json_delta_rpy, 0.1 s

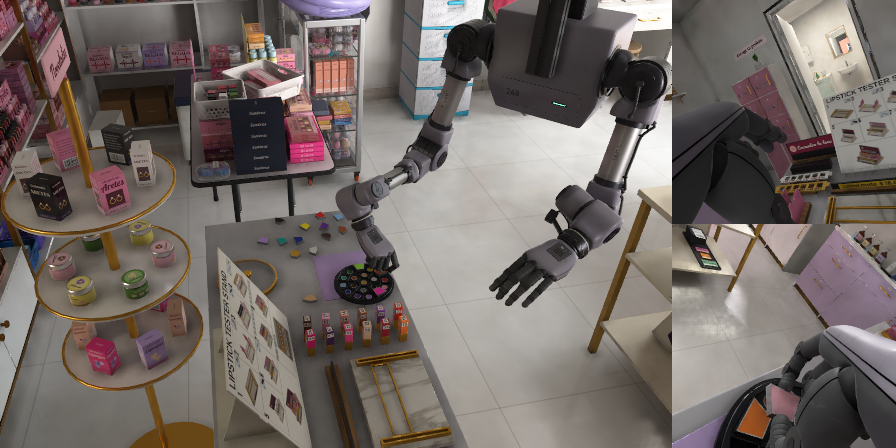R 408 -229 39, 1 0 -100, 15 99 0, 11, tips 16 28 108, 22 63 109, 5 45 63, -12 43 56, -28 40 50. L 571 188 312, 43 -33 -84, -86 13 -49, 96, tips 15 12 123, 26 -105 124, 5 -106 125, -16 -106 122, -40 -102 103. Base. Camera 1481 455 1102, -64 -50 -58, -62 78 0

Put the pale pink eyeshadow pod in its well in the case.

{"right": {"position": {"x": 6.9, "y": 8.9, "z": -2.9}, "rotation": {"roll": 0.0, "pitch": 0.0, "yaw": 4.0}, "grip": 0.00}}
